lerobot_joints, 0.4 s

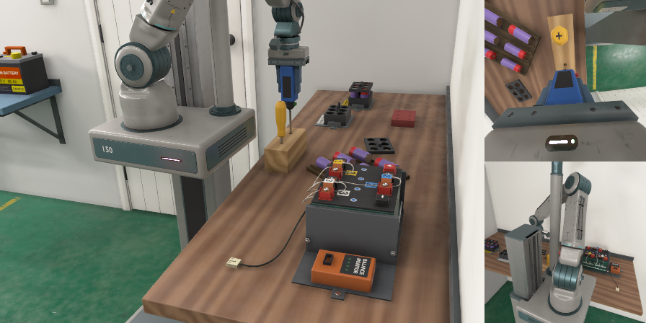R joints -98 30 51 121 -35 45 170, -261 269 211, 0 1 -100, 4 -100 -1, 42. Torso joints 597. Base. Camera 1020 777 583, -81 -43 -40, -45 89 -6
{"j1.pos": -98.4, "j2.pos": 30.4, "j3.pos": 51.3, "j4.pos": 120.9, "j5.pos": -35.3, "j6.pos": 44.5, "j7.pos": 170.2, "grip.pos": 38, "t1.pos": 597.2, "forward.pos": 0.0, "left.pos": 0.0, "turn_left.pos": 0.0}

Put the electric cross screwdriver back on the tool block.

{"j1.pos": -100.8, "j2.pos": 32.4, "j3.pos": 48.3, "j4.pos": 121.8, "j5.pos": -38.1, "j6.pos": 41.6, "j7.pos": 172.3, "grip.pos": 29, "t1.pos": 597.3, "forward.pos": 0.0, "left.pos": 0.0, "turn_left.pos": 0.0}
